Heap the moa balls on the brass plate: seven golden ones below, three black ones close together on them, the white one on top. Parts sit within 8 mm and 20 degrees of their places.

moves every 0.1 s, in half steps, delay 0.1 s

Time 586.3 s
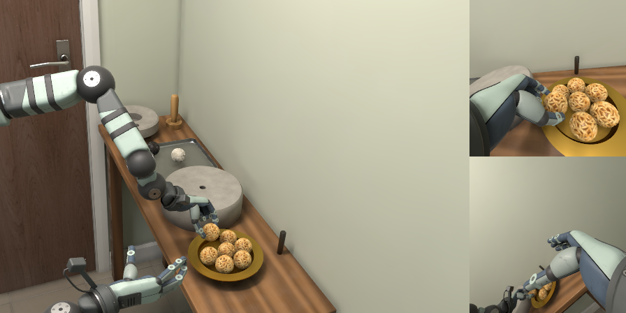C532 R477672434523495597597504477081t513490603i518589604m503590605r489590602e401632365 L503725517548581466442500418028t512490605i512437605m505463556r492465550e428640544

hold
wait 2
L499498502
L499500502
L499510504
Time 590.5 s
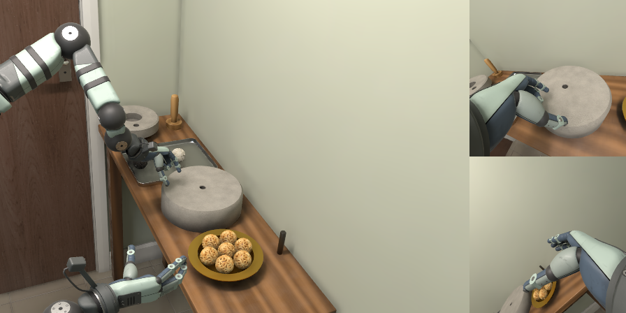C532 R477672435523495597597504478081t513490603i518589604m503590605r489590602e402632365 L470712566553583481467500406041t513497605i512424605m505463562r492466555e403625580

L436516597501482502500
L436518597501484502500
L436520597501484502500e420538563
L437522595501484502500
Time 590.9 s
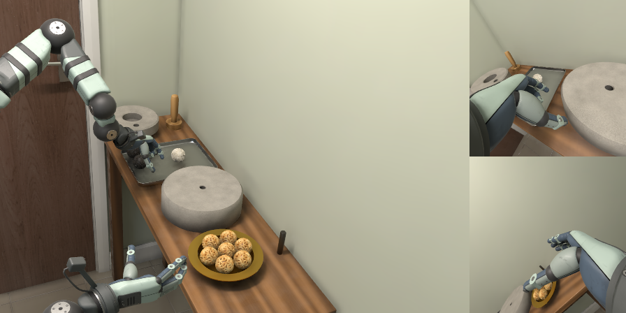C532 R477672435523495597597504478081t513490603i518589604m503590605r489590602e402632365 L459715584553584487477500403041t513497605i512424605m505463562r492466555e387630593

L437526595501484502500
L443526588499486502500
L447528579499490502500e410554533
L454530568499492502500e442516513
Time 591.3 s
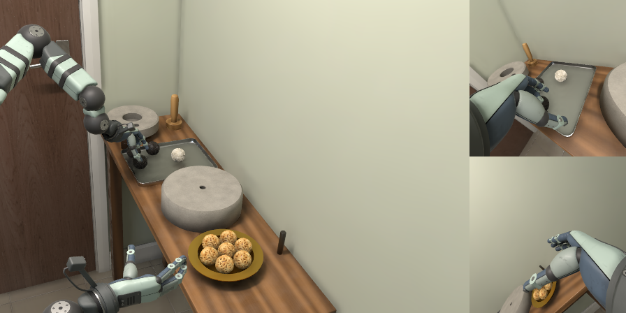C532 R477672435523495597597504478081t513490603i518589604m503590605r489590602e402632365 L447720603553585493487499401041t513497605i512424605m505463562r492466555e367641603

L461530560502494501500e482478497
L470524548502496501500e507464489
L479522530e517474490
L489514516e516488494
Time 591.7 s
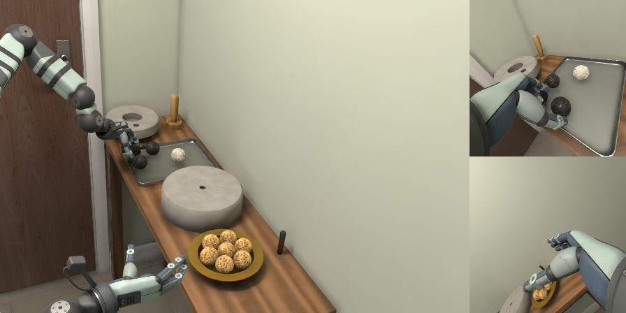C532 R477672435523495597597504477081t513490603i518589604m503590605r489590602e402632365 L440726614553585495491500400041t513497605i512424605m505463562r492466555e366636602

hold
hold
hold
hold
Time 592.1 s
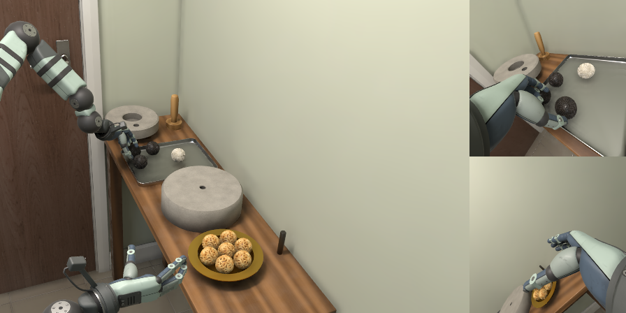C532 R477672435523495597597504477081t513490603i518589604m503590605r489590602e402632365 L439728616553585495491500400041t513497605i512424605m505463562r492466555e366635602

hold
hold
L497500497
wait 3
L509516496502498501500t500499500i500502500e520516501
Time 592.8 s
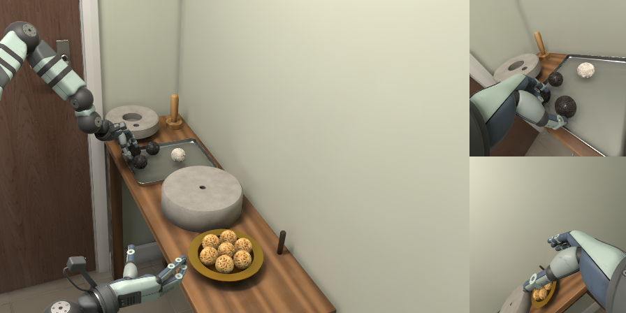C532 R477672435523495597597504477081t513490603i518589604m503590605r489590602e402632365 L439728615553585495491500400041t513497605i512424605m505463562r492466555e366635602

L520532495t500497500i500505500e537528502
L520538495e537532502
L518528497t500497500i500505500
L509518498t500497500i500505500
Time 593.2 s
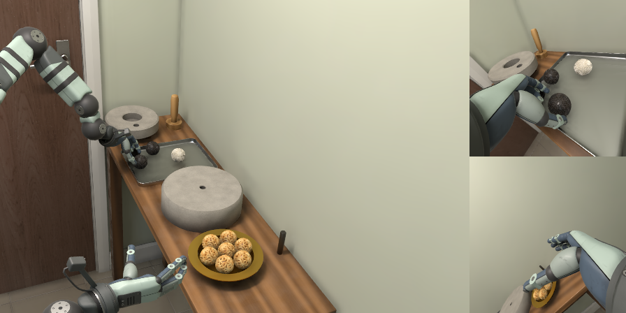C532 R477672435523495597597504477081t513490603i518589604m503590605r489590602e402632365 L443734614552585496492500400036t513495605i512429605m505463562r492466555e373641602

L504508499t500497500i500505500
L502502499501500498500t500497500i500505500
Lt500497500i500505500
Lt500496500i501500500
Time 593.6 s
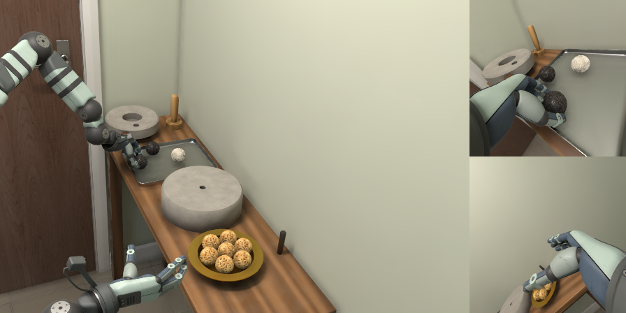C532 R477672435523495597597504477081t513490603i518589604m503590605r489590602e402632365 L444736614553585496492501400031t513492605i512434605m505463562r492466555e374642602

Lt500498500i500503500
Lt501495500i501506500m500500498r500500498
Lt500496500i500507499m500500497
Lt501494499i501507499r500500497
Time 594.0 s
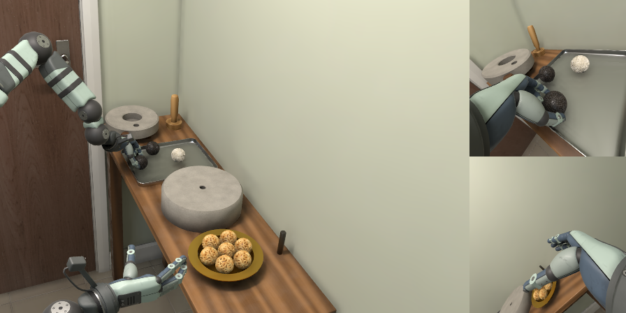C532 R477672435523495597597504477081t513490603i518589604m503590605r489590602e402632365 L444736614553585496492501400030t513491605i513435606m505463560r492466554e374642602

Lt500494499m500500497
L498496499m500500497r500500498
L499482498r500500498
L502464494m500500498r500500498
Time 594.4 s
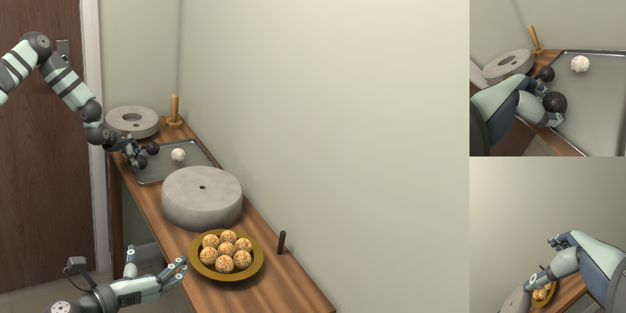C532 R477672435523495597597504477081t513490603i518589604m503590605r489590602e402632365 L444735614553585496492501400029t513491604i513436605m505463557r492466552e374641602

L508444486500502500500
L518432472500504500500
L534428453500508500500t501494500r500499499
L545432434501510498500
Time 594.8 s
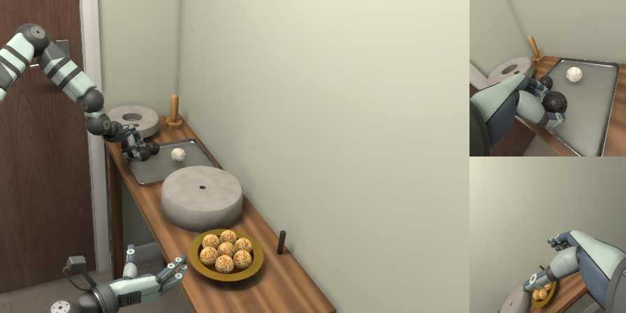C532 R477672435523495597597504477081t513490603i518589604m503590605r489590602e402632365 L449723608553585494489500401029t513491604i513436605m505463556r492466550e374634599

L555444422501510498500
L561454415498512499500
L564464412498514499500
L564470410500514500500
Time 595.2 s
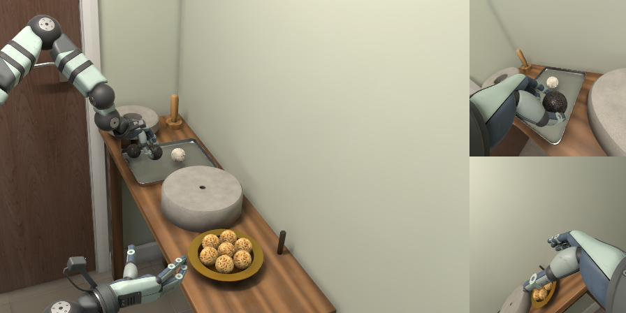C532 R477672435523495597597504477081t513490603i518589604m503590605r489590602e402632365 L461713591553584489480500402029t513491604i513436605m505463556r492465550e388625590

L563478407500514500500
L565484408499516498500
L564486410499516498500
L564490410499516498500
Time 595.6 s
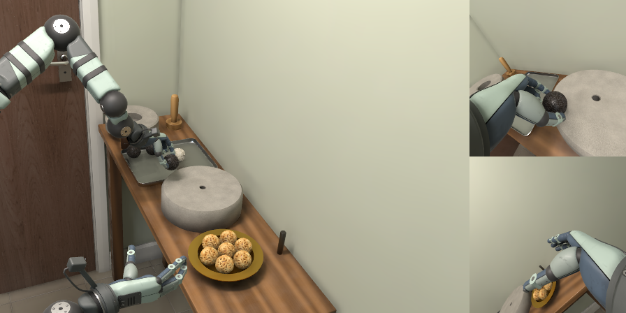C532 R477672435523495597597504477081t513490603i518589604m503590605r489590602e401632365 L475709572552584484470500405029t513491604i513436605m505463556r492465550e402621577

L565492408499516498500
L564496410498516499500e551512442
L566498410500516500500e549518441
L564500410501516498500
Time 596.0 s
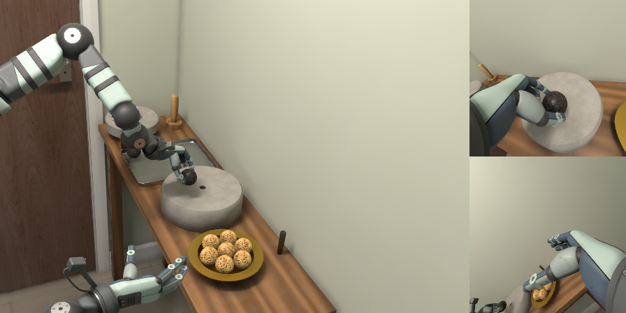C532 R477672434523495597597504477081t513490603i518589604m503590605r489590602e401632365 L489709552550584477459500409029t513491604i513436605m505463556r492465550e413623565

L564502410499516498500
L564504410499514498500
L564506410498512499500
L564508410498512499500
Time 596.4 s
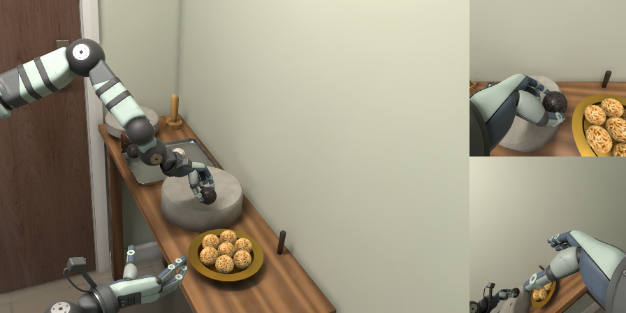C532 R477672434523495597597504477081t513490603i518589604m503590605r489590602e401632365 L503710533548583472450500414029t513491604i513436605m505463556r492465550e422628550

L561512413501512498500
L558514418501510498500
L551514429498506499500
L541514443498504499500
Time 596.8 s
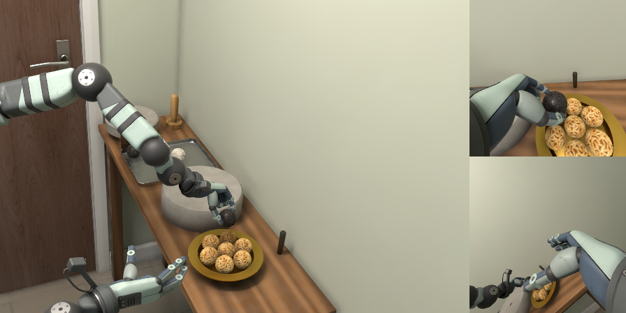C532 R477672434523495597597504477081t513490603i518589604m503590605r489590602e401632365 L516713515546583468444500417029t513491604i513436605m505463556r492465550e428637535

L527514462
L517512478501502498500
L507506489
hold
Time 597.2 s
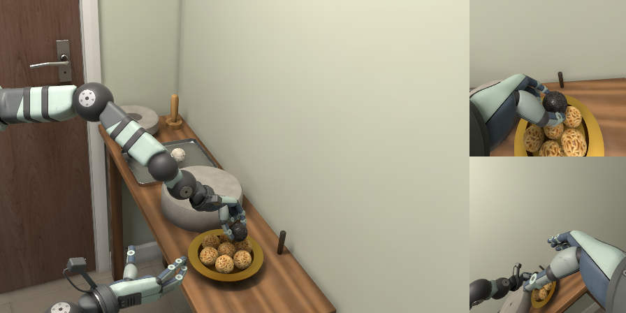C532 R477672434523495597597504477081t513490603i518589604m503590605r489590602e401632365 L520716508546583468442500418029t513491604i513436605m505463556r492465550e429643528

hold
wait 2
L497496503
L496496505
hold
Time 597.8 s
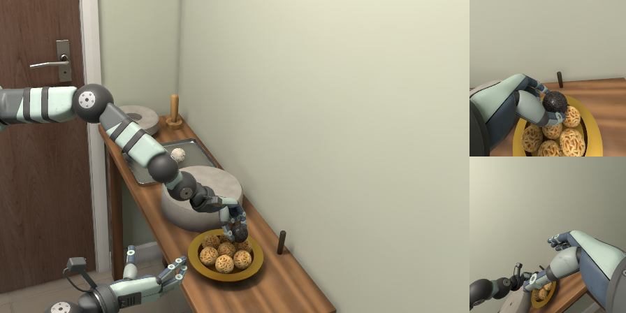C532 R477672434523495597597504477081t513490603i518589604m503590605r489590602e401632365 L520716509546583468442500418029t513491604i513436605m505463556r492465550e429642528

L496498505
hold
hold
L499512502
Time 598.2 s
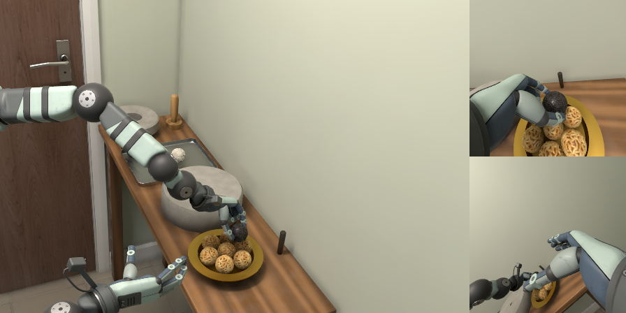C532 R477672434523495597597504477081t513490603i518589604m503590605r489590602e401632365 L520716509546583468442500418029t513491604i513436605m505463556r492465550e429642528

L501526504
L499528504
L499522502
L498512501
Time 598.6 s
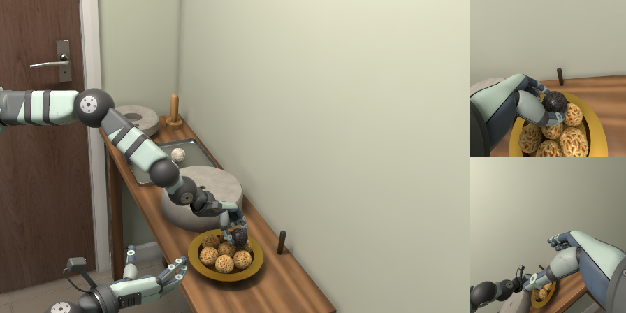C532 R477672434523495597597504477081t513490603i518589604m503590605r489590602e401632365 L521721509546583468442500418029t513491604i513436605m505463556r492465550e430646528

L496508501
hold
hold
hold
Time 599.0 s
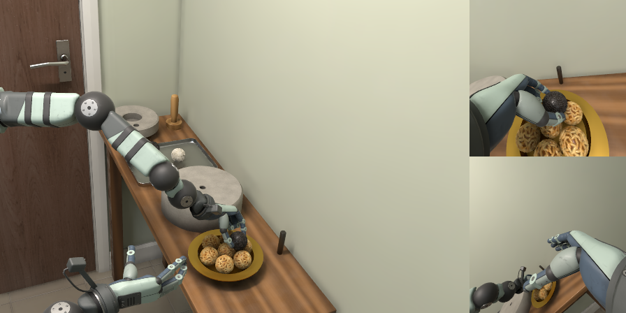C532 R477672434523495597597504477081t513490603i518589604m503590605r489590602e401632365 L521722509546583468442500418029t513491604i513436605m505463556r492465550e430647528

L497500503t501497500i500503500
Lt500499500i500501500
L498502501t500501500i500499500
L498502501
Lt500501500i500499500
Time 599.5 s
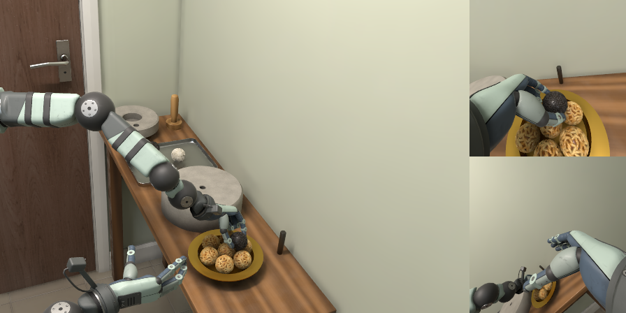C532 R477672434523495597597504477081t513490603i518589604m503590605r489590602e401632365 L521723509546583468442500418030t513492604i513435605m505463556r492465550e430648527

Lt500502500i500498500
Lt500505500i500495500
L495496503t500507500i500490500m500500503r500501503
L492484506t500505500m500500505r500501504
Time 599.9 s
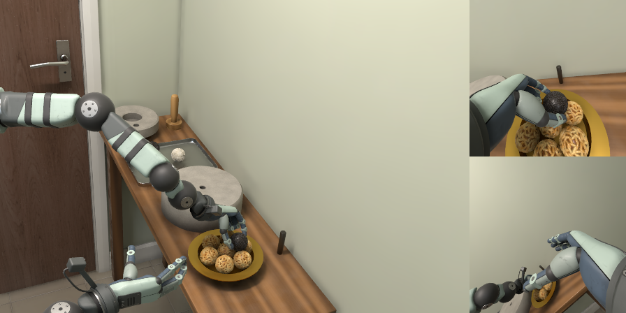C532 R477672434523495597597504477081t513490603i518589604m503590605r489590602e401632365 L521723509546583468442500418037t513496604i513430605m505463556r492465550e430648528

L487470509t500502500m500500505r500501504
L477458523500498500500m500500504r500500503
L467454537t500499500
L454460562500496500500
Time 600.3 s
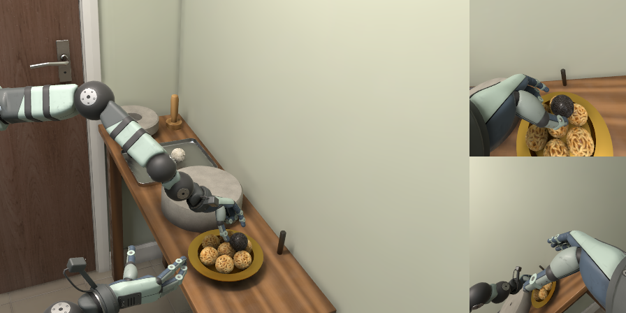C532 R477672434523495597597504478081t513490603i518589604m503590605r489590602e401632365 L517715514546583468443500418042t513498604i513424605m505464562r492466554e429639533

L444470582500494500500r500500501
L439482595501490502500
L438490597501490502500
L438496599499488502500
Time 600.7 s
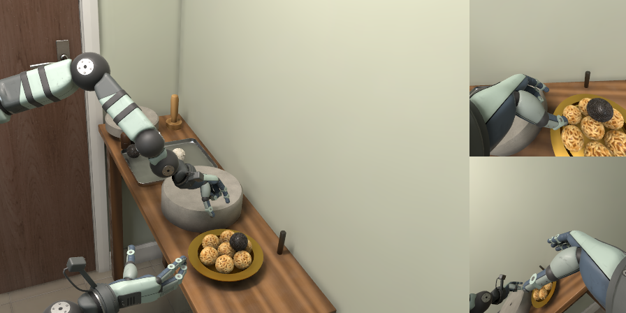C532 R477672435523495597597504478081t513490603i518589604m503590605r489590602e401632365 L503711535547583472449500414041t513497604i513424605m505464562r492466555e423629549

L438498599499488502500
L438500599501488502500
L439502600501486502500
L439506601501486502500e460498570
